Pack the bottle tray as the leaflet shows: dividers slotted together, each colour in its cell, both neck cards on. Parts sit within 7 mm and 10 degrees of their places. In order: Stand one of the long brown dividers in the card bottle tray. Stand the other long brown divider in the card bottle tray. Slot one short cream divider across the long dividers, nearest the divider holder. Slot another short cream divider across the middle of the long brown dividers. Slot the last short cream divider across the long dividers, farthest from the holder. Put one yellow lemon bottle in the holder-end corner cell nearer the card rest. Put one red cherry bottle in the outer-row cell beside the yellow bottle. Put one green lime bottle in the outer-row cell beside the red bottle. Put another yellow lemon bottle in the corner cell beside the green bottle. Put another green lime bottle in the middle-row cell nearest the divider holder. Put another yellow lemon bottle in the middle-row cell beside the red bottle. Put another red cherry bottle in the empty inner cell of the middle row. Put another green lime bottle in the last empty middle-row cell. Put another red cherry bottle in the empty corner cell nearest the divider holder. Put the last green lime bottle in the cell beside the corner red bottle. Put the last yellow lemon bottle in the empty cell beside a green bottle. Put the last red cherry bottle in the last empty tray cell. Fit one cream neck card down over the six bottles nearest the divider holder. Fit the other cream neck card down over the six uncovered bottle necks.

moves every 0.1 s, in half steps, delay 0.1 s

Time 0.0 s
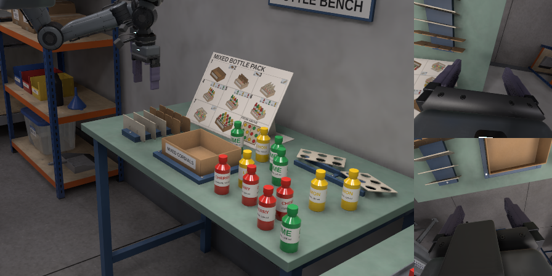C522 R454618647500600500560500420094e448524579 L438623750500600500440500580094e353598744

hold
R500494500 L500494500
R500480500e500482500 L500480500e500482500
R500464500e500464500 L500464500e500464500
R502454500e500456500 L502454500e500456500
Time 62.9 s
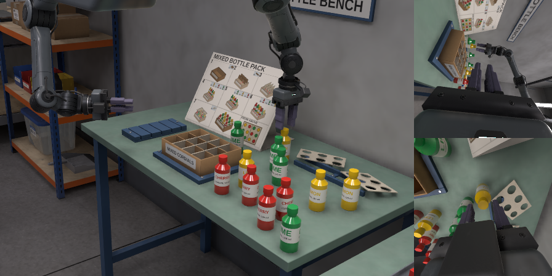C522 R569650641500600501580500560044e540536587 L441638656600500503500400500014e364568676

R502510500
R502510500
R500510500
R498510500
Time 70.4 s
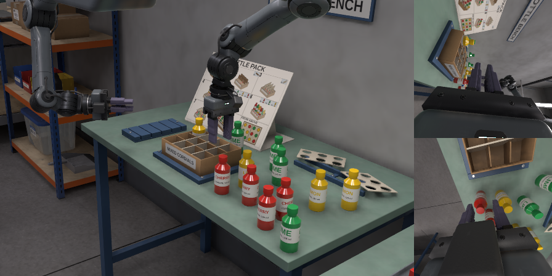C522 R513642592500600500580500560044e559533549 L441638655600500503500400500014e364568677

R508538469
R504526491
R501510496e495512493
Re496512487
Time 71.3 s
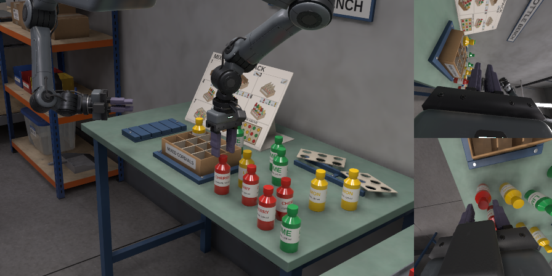C522 R515649583500600500580500560044e559537538 L441638656600500503500400500014e364568677

R500504500
R500508500
R500510498
R500510500
R502510500
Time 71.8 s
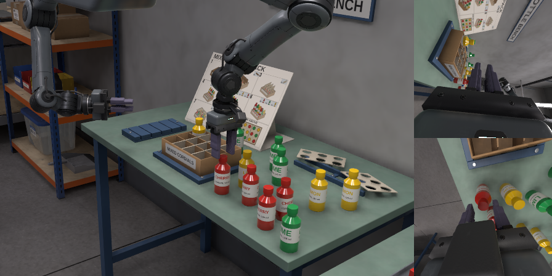C522 R515651583500600500580500560044e559538538 L441638656600500503500400500014e364568677

R502510500500498500500
R500510500
R500510500
R500508500500500500475
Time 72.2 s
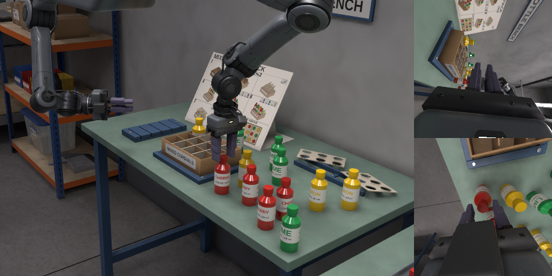C522 R515653583500600500580500561044e558539539 L441638655600500503500400500014e364568677

R500506500
R500504500
hold
hold
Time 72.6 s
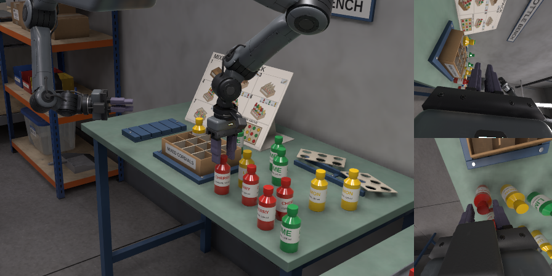C522 R515655583500600500580500561044e558540539 L441638656600500503500400500014e364568677

hold
hold
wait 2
R500476500500500500490
R500448500
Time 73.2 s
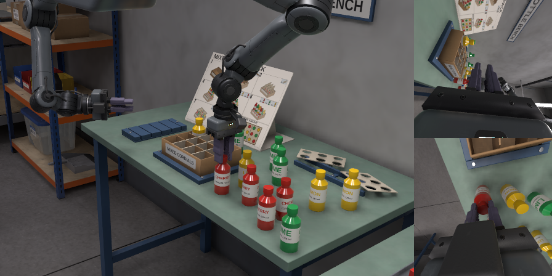C522 R515655583500600500580500561025e558540539 L441638656600500503500400500014e364568677

R502424502
R501408504e516448501
R499404516e515444517
R496410532
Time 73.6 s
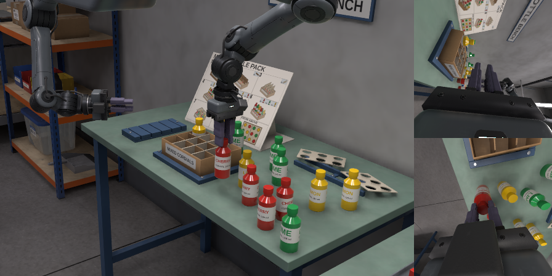C522 R515642583500600500580500561025e561532537 L441638655600500503500400500014e364568677

R491426553
R488442573
R487464587
R487482595
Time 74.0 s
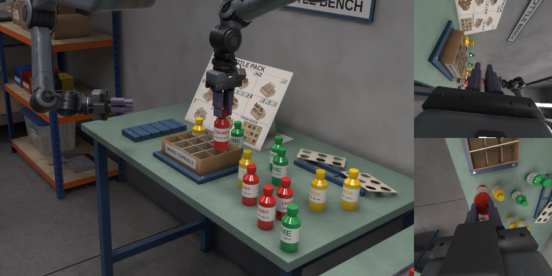C522 R513622595500600500579500561025e562523548 L441638655600500503500400500014e364568677

R485494597e474496589
R485498599
R486498599
R485500597e461480586
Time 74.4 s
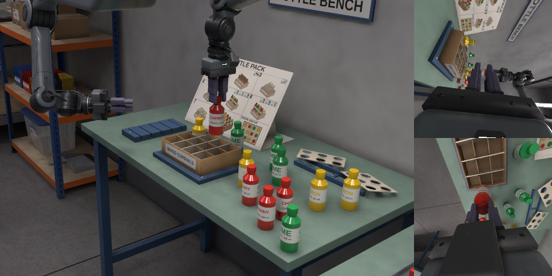C522 R510620616500600500580500561025e557522567 L441638656600500503500400500014e364568676

R485500597e457476583
R489500598e453492574
R489518587e451510564
R490534573
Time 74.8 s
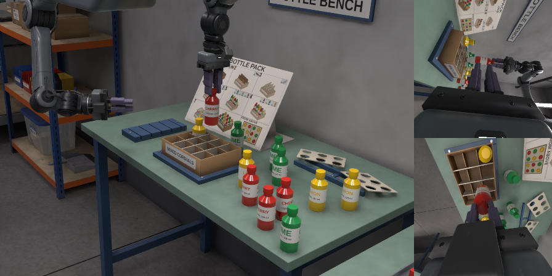C522 R507620638500600500580500561025e547520585 L441638656600500503500400500014e364568677

R493542546
R498540518e482534511
R502526502e494526499
R500510500
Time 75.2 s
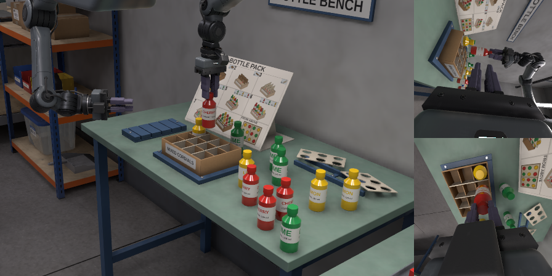C522 R506627649500600500579500561025e539526593 L441638656600500503500400500014e364568676

hold
hold
hold
R500500500
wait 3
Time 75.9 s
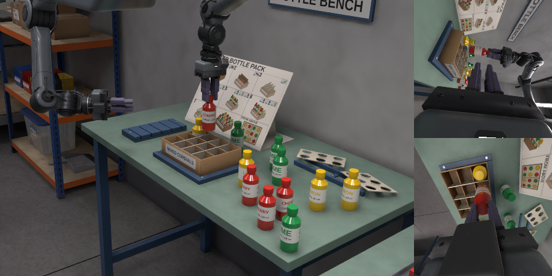C522 R506630649500600500580500561025e539527593 L441638656600500503500400500014e364568677

R500516500
R502534500500502500500
R500540498
R500540498
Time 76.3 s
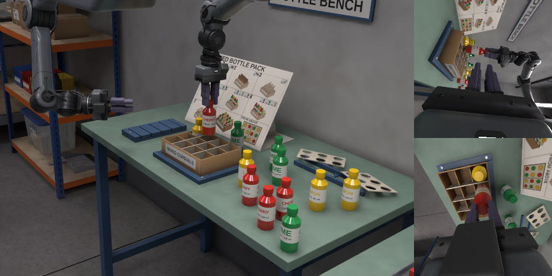C522 R506634649500600500580500560025e538529593 L441638656600500503500400500014e364568677

R500546500
R500550500
R500548500
R500544500
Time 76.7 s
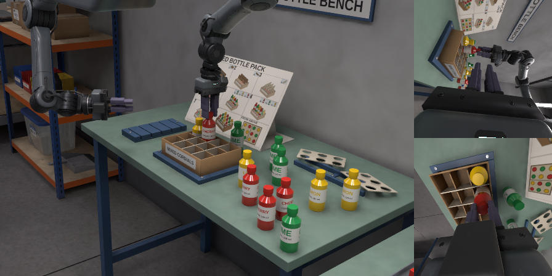C522 R506646649500600500580500560025e535536593 L441638655600500503500400500014e364568677

R500538500
R500530500500500500515
R500516500
hold
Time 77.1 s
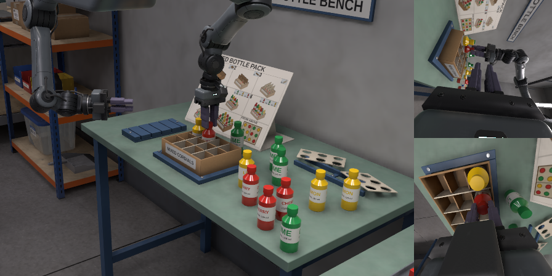C522 R506654649500600500580500560025e531541594 L441638655600500503500400500014e364568677

hold
hold
hold
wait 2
R500476500e509480504
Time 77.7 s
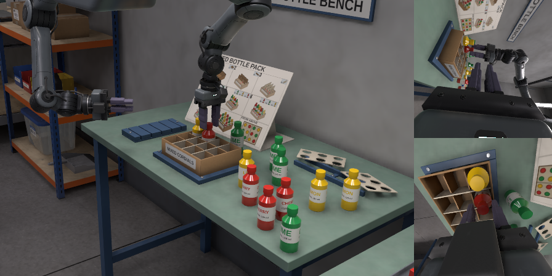C522 R506654649500600500580500560040e531542594 L441638656600500503500400500014e364568677

R504452501
R519438506
R537440511498500500504
R562466518
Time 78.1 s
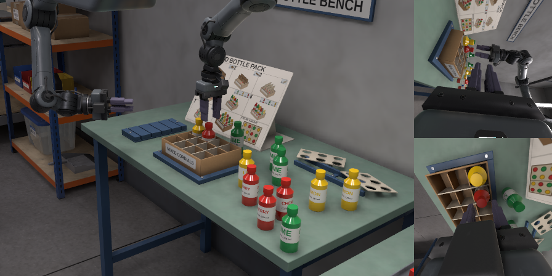C522 R508645649500600500580500560040e535535593 L441638656600500503500400500014e364568677

R579496524
R581518522
R573532521
R548538516
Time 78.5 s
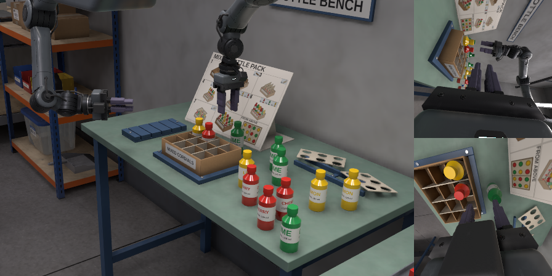C522 R521641653500600499580500560044e536533594 L441638656600500503500400500014e364568677

R521534506
R508522502
R502510500
hold
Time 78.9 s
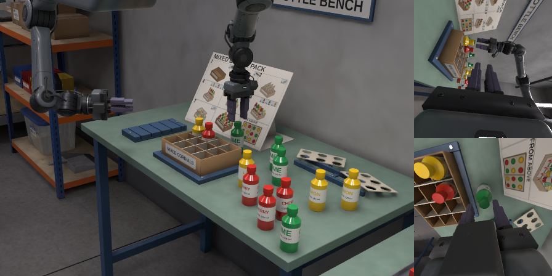C522 R530649656500600499580501560044e531537596 L441638655600500503500400500014e364568677

R500502500
hold
R500500500
hold
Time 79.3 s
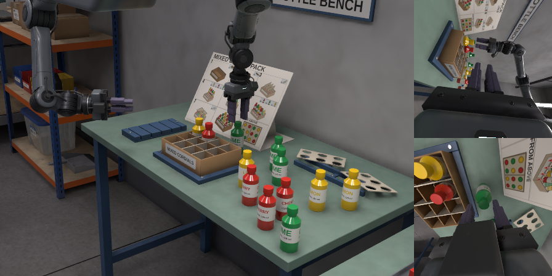C522 R530649656500600499580500560044e531538596 L441638656600500503500400500014e364568677

hold
R500502500
R502506500
R502510500
R502510500502500500500
R500510500
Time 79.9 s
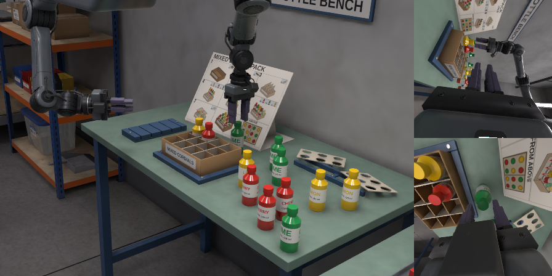C522 R531651656500600500580500560044e530539596 L441638656600500503500400500014e364568677

R500512500
R498512500
R500510500
R502508500500500500475
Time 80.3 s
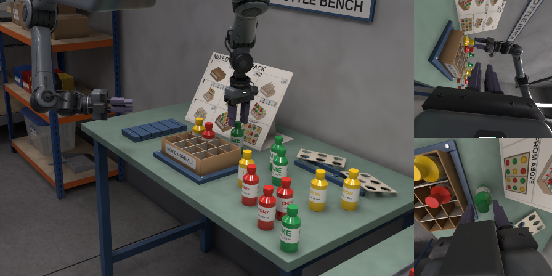C522 R531653656500600500580500560044e529540596 L441638656600500503500400500014e364568677

R500506500
R500504500
hold
hold
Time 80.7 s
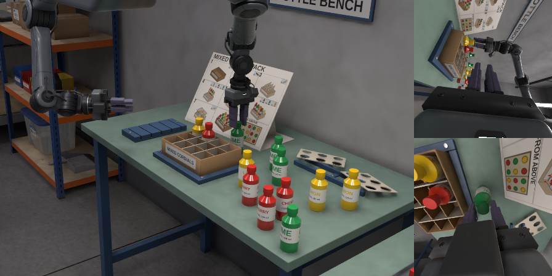C522 R531655656500600500580500560027e528541596 L441638656600500503500400500014e364568677

hold
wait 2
R500472500500500500490
R500442500e536454493
R502416500
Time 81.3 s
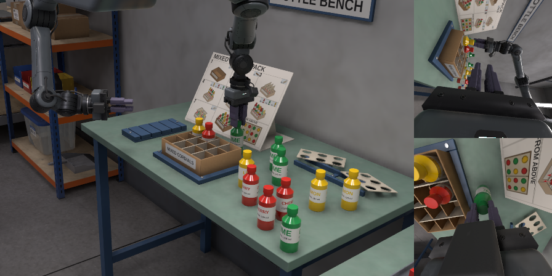C522 R530652656500600500580500560025e530540596 L441638655600500503500400500014e364568677

R498402498
R490396490
R482402480
R463424460e538452471
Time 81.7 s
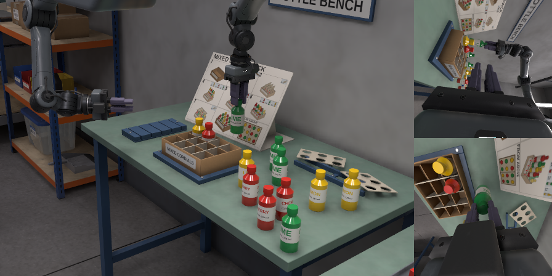C522 R530632655500600500580499560025e540526592 L441638656600500503500400500014e364568677

R446452442
R439492435
R443526440
R461542462
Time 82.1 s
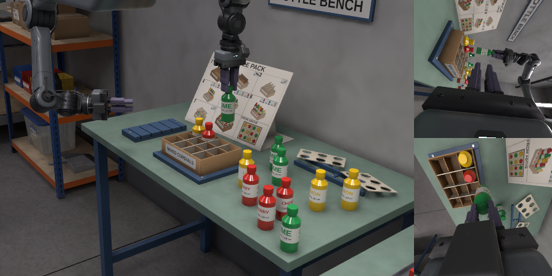C522 R521620646500600501580499560025e548520584 L441638655600500503500400500014e364568677

R483542484
R497528495
R500512498
hold
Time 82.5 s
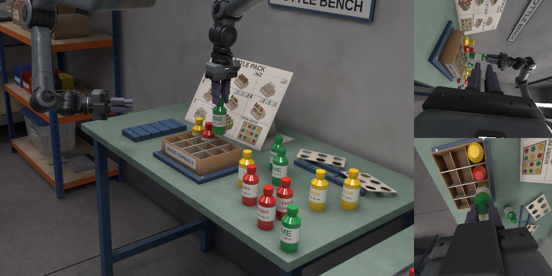C522 R514629638500600500580500560025e548526583 L441638656600500503500400500014e364568677

hold
hold
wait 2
R500518502
R500536502
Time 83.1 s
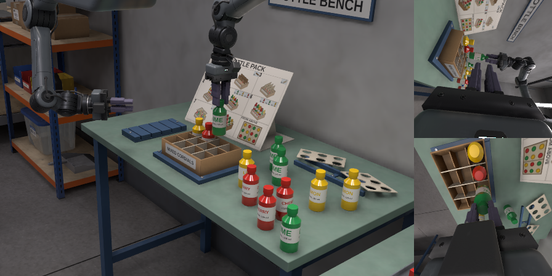C522 R514630638500600500580500560025e548526583 L441638655600500503500400500014e364568677

R498540500e488520510
R500540500500498500500e488516510
R502544500
R500550500
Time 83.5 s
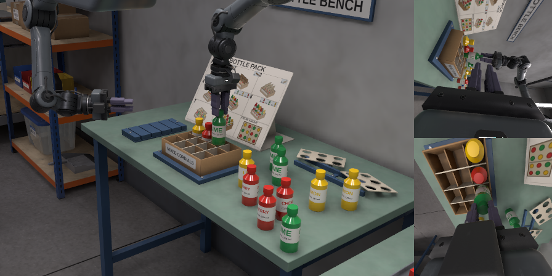C522 R514639638500600500580500561025e545530584 L441638655600500503500400500014e364568677

R500550500
R502546500
R502538500
R500528500500500500515
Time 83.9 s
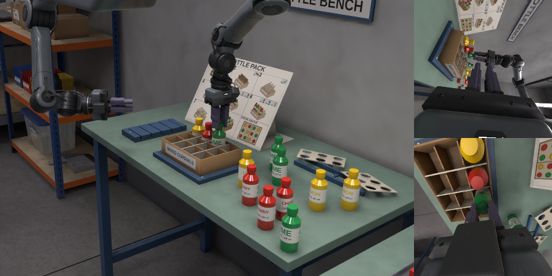C522 R514650638500600500579500561025e542537585 L441638655600500503500400500014e364568677

R500514500
hold
hold
hold
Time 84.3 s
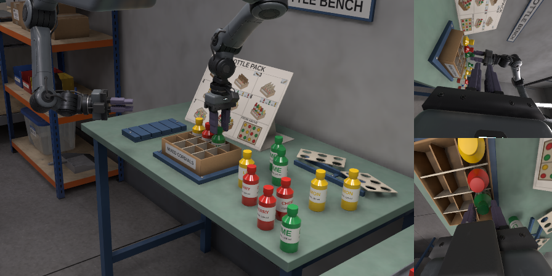C522 R514654638500600500579500561036e540540585 L441638656600500503500400500014e364568677

hold
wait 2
R500476500
R501450496
R510438482e532458484
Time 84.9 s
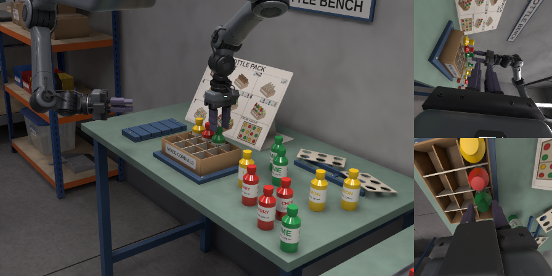C522 R514650638500600500579500561040e541539585 L441638655600500503500400500014e364568677

R518440461500500500504
R527464438
R532490419
R536504411
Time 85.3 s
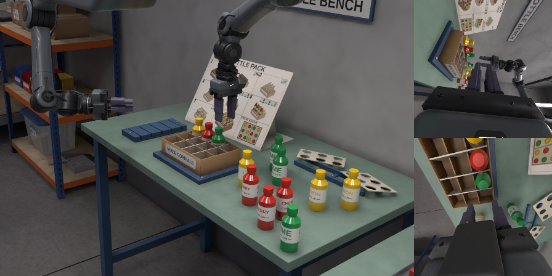C522 R518640630500600500580500561041e550530577 L441638656600500503500400500014e364568677

R538506410e536490423
R538508412e531486425
R538508412e526488421
R535516415e519494422
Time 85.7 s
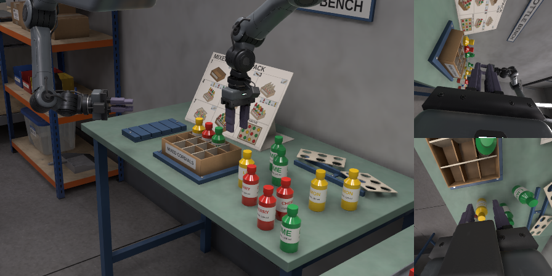C522 R527641608500600500579500561044e558528559 L441638656600500503500400500014e364568677

R531526425
R520534449
R511536476
R504524493
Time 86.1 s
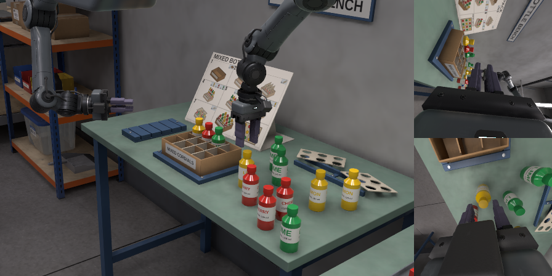C522 R533647593500600500580500561044e561528545 L441638655600500503500400500014e364568676

R500510498
hold
hold
hold
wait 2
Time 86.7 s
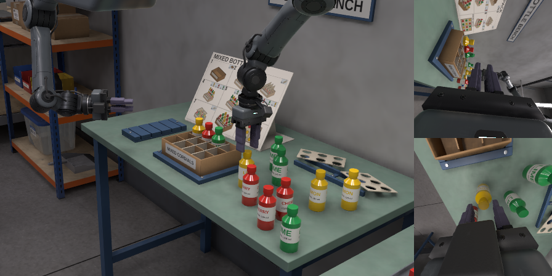C522 R533649593500600500580500561044e561530544 L441638656600500503500400500014e364568676

R500502500
R502508500
R502510500
R500510500
R500510500500502500500
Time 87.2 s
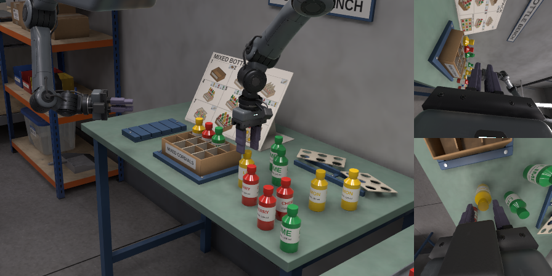C522 R533651593500600500579500561044e560531544 L441638656600500503500400500014e364568676

R502510500
R502510500
R500512498
R498510498500500500475
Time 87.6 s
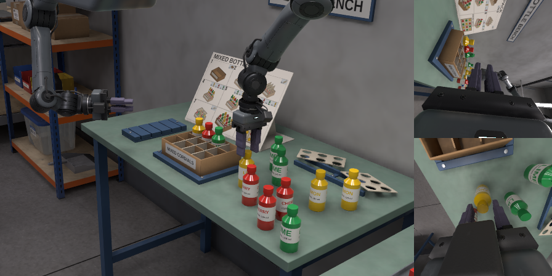C522 R534653593500600500580500560044e560532545 L441638656600500503500400500014e364568676

R500506500
hold
hold
hold
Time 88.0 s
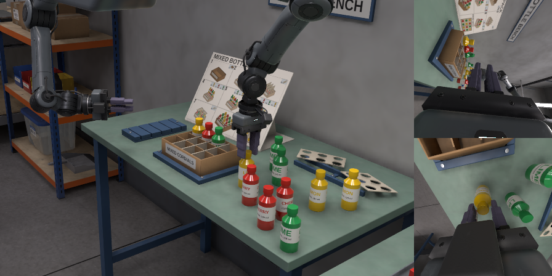C522 R534655593500600500580500560030e560534545 L441638656600500503500400500014e364568676

hold
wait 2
R500474500500500500490
R500444500
R502418502
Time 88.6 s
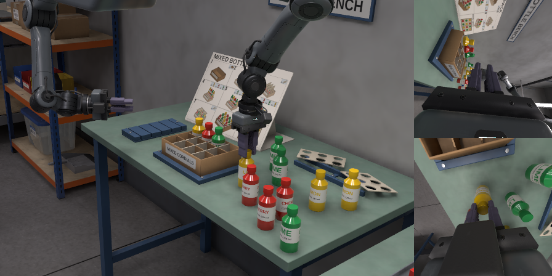C522 R533652593500600500580500560025e560532544 L441638656600500503500400500014e364568676

R499404504
R495400517
R489406533
R481424557
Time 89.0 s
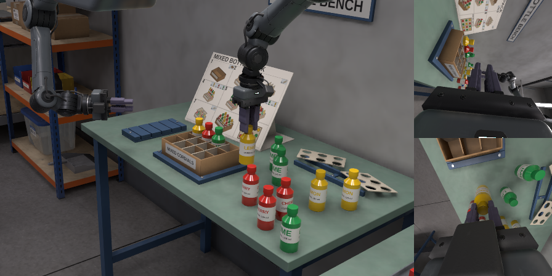C522 R533632595500600500580500560025e563521541 L441638655600500503500400500014e364568676

R475446577e494472574
R470472590e484486593
R469492596
R470516592
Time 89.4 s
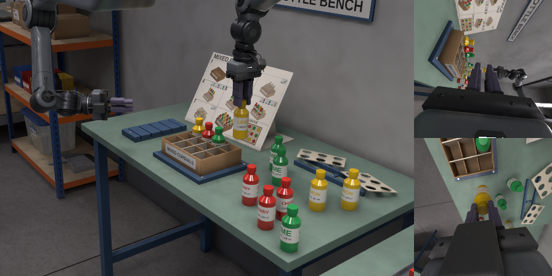C522 R528620610500600500580500560025e562516555 L441638656600500503500400500014e364568676

R474532580
R482542549
R494542519
R500528502
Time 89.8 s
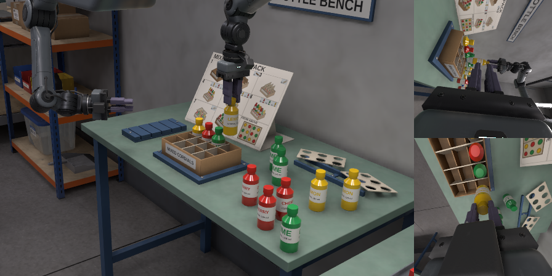C522 R522626627500600500580500560025e555521572 L441638656600500503500400500014e364568676

R500510500
hold
R502500500
hold
